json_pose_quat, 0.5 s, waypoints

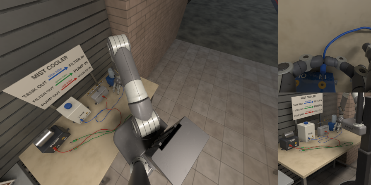R 599 -176 48, 4 1 -100, -29 96 -1, 0, tips 0 -15 158, 30 96 176, 0 9 161, -30 97 175. Base. Camera -9 109 917, 39 -37 -85, -68 -73 0
{"arm": {"position": [0.599, -0.176, 0.048], "rotation": [0.021, -0.145, 0.989, 0.001], "gripper": 0.000, "thumb": [0.000, -0.015, 0.158], "index": [0.030, 0.096, 0.176], "middle": [0.000, 0.009, 0.161], "ring": [-0.030, 0.097, 0.175]}, "base": [0.000, 0.000, 0.000]}

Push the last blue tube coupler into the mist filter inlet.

{"arm": {"position": [0.625, -0.168, 0.048], "rotation": [0.037, -0.155, 0.987, 0.007], "thumb": [0.000, -0.010, 0.155], "middle": [0.000, 0.000, 0.156], "ring": [-0.030, 0.096, 0.176]}}
